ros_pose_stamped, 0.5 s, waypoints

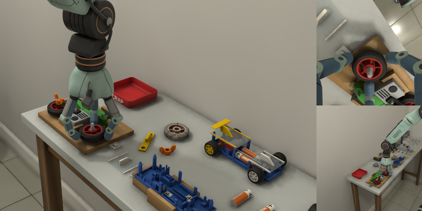R 396 145 816, 1 1 -100, -48 88 0, 60, tips 0 -38 146, 33 19 147, -33 19 146. Base. Camera 46 -570 1325, 51 70 -49, 82 -57 5
pose: {position: {x: 0.3959, y: 0.1448, z: 0.8161}, orientation: {x: -0.249, y: 0.969, z: 0.003, w: 0.004}}
gripper: {position: 0.0596}
thumb: {thumb_x: 0.0000, thumb_y: -0.0377, thumb_z: 0.1463}
index: {index_x: 0.0331, index_y: 0.0186, index_z: 0.1465}
middle: {middle_x: -0.0326, middle_y: 0.0190, middle_z: 0.1464}
base: {forward: 0.0000, left: 0.0000, turn_left: 0.000}

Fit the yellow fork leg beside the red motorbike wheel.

pose: {position: {x: 0.3956, y: 0.1452, z: 0.8479}, orientation: {x: -0.249, y: 0.969, z: 0.003, w: 0.004}}
gripper: {position: 0.0611}
index: {index_x: 0.0333, index_y: 0.0185, index_z: 0.1465}
middle: {middle_x: -0.0329, middle_y: 0.0190, middle_z: 0.1465}
base: {forward: -0.0005, left: -0.0002, turn_left: 0.000}
